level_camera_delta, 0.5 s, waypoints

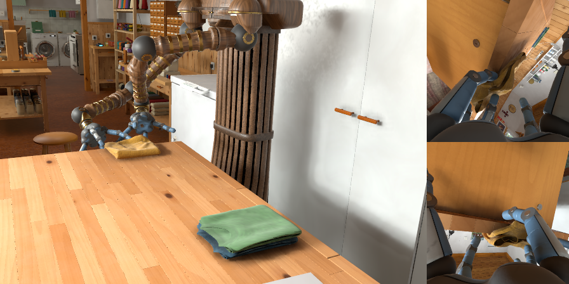R -459 612 1840, 60 45 -66, 79 -46 41, 195, tips 0 -151 152, 27 0 179, 0 120 173, -79 0 179. L -313 571 1912, 14 46 -88, 97 -26 2, 195, tips 0 151 152, 15 0 179, 0 -121 173, -100 0 179. Base. Camera 1440, 1 28 96, 100 -3 0

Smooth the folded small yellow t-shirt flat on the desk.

R504493487t500500500i500500500r500500500 L500500500500500500500i500500500m500500500r500500500 B500500500
